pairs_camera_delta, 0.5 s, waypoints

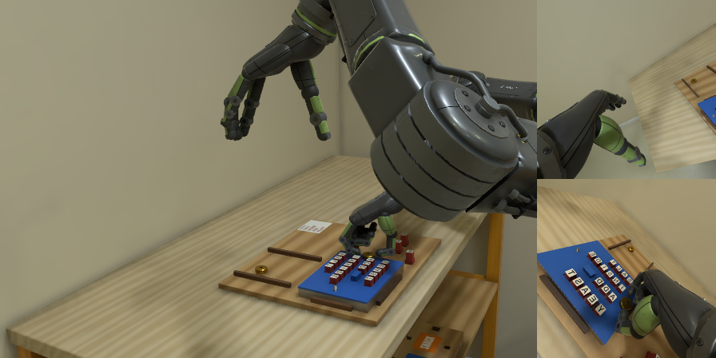R 200 158 1148, -1 98 19, -98 -5 19, 16, tips 17 25 107, 17 69 108, 6 44 74, -10 40 66, -22 39 60. L 16 -65 755, 5 96 27, 91 6 -41, 96, tips 15 12 123, 21 -106 124, 4 -106 125, -13 -107 122, -28 -104 102. Base. Camera 515, -5 -96 -27

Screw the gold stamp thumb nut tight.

R: position x=+1 y=+2 z=+0 rotation rx=-0.8 ry=-28.1 rz=-4.1 grip=-8 thumb thumb_x=+0 thumb_y=+5 thumb_z=+0 index index_x=+1 index_y=-6 index_z=+0 middle middle_x=+0 middle_y=+0 middle_z=-1 ring ring_x=+0 ring_y=+0 ring_z=-1 little little_x=+1 little_y=+0 little_z=-1 | L: position x=+0 y=+0 z=+0 rotation rx=+0.0 ry=+0.0 rz=+0.1
